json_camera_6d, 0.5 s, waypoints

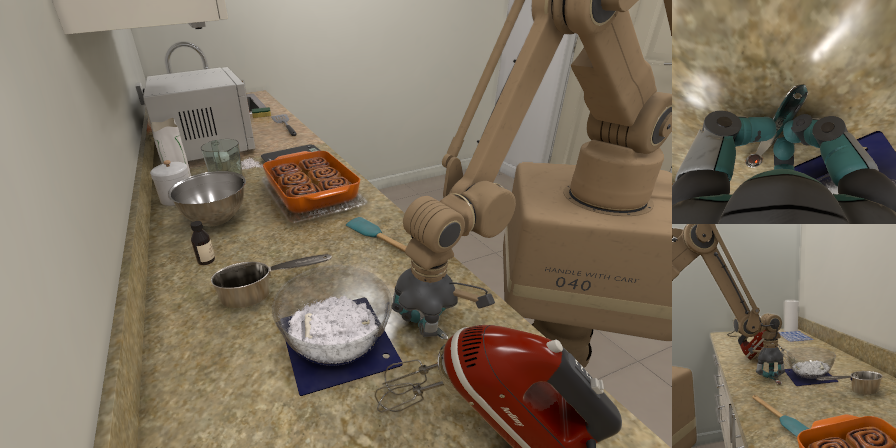R 163 181 750, 5 83 55, -85 33 -42, 11, tips 0 -20 109, 10 6 110, -14 8 107. Camera 559, -6 -86 -51
{"arm": {"position": [0.163, 0.181, 0.750], "rotation": [0.529, 0.450, -0.720, -0.848, 0.327, -0.418], "gripper": 0.011, "thumb": [0.000, -0.020, 0.109], "index": [0.010, 0.006, 0.110], "middle": [-0.014, 0.008, 0.107]}}

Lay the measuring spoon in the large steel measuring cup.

{"arm": {"position": [0.151, 0.125, 0.712], "rotation": [0.529, 0.446, -0.722, -0.843, 0.373, -0.388], "gripper": 0.000, "thumb": [0.000, -0.017, 0.108], "index": [0.006, 0.004, 0.107], "middle": [-0.014, 0.008, 0.107]}}
